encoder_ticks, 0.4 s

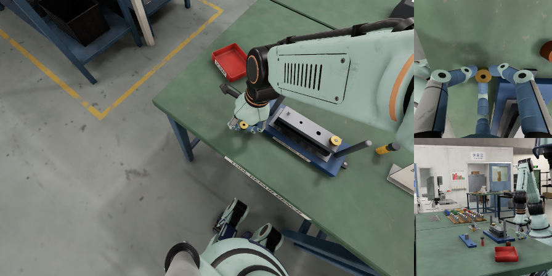R joints -46 13 113 -11 47 81, 287 302 30, 0 0 -100, 88 -47 0, 21, tips 0 -19 146, 16 9 146, -16 9 146. Torso joints 160. Base. Camera 25 245 534, 28 23 -93, 62 -78 0
1529,2192,3336,1926,2580,2965,21,0,-19,146,16,9,146,-16,9,146,160,0,0,2048

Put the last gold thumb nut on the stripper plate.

1525,2140,3295,1939,2672,2948,7,0,-7,141,2,0,138,-1,2,138,160,0,0,2048
